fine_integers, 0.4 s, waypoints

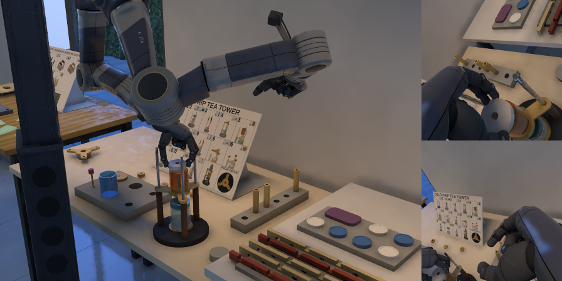R 384 -323 471, -44 63 -64, 82 57 0, 13, tips 15 27 124, 16 67 125, 6 43 74, -10 40 66, -21 39 59. L 237 -94 225, 0 0 -100, -98 21 0, 45, tips 15 -14 124, 25 -74 126, 6 -74 125, -10 -43 56, -22 -42 51. Base. Camera -110 -1365 772, 31 89 -35, 94 -34 -2
38400,-32280,47126,-10752,-20557,-5019,1321,1536,2682,12410,1559,6709,12524,619,4296,7392,-972,4034,6606,-2149,3882,5931,23724,-9431,22491,-19723,24423,16,4480,1519,-1428,12439,2453,-7417,12552,630,-7398,12506,-993,-4310,5580,-2167,-4161,5125,0,0,0

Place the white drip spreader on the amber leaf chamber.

38384,-32257,47137,-10753,-20570,-5028,1324,1532,2706,12410,1547,6608,12533,614,4308,7417,-974,4047,6602,-2133,3880,5940,23990,-9646,22107,-19746,24451,-99,3036,1598,-2968,12237,2354,-6673,12439,614,-6623,12302,-1005,-4339,5554,-2102,-4078,5197,0,-3,1
